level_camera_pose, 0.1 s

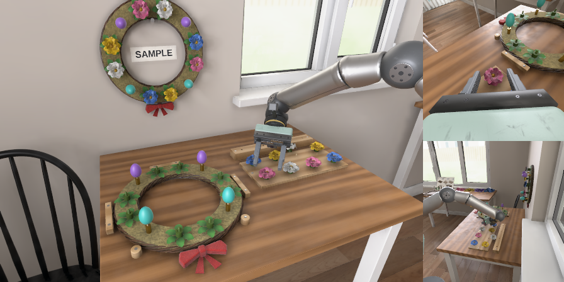R 165 401 651, -27 57 -78, -95 0 32, 60. Base. Camera 454, 0 45 89, 100 0 0
R541600413473557422405500532060 B500500500

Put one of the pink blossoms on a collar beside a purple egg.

R541604411473557422405500532060
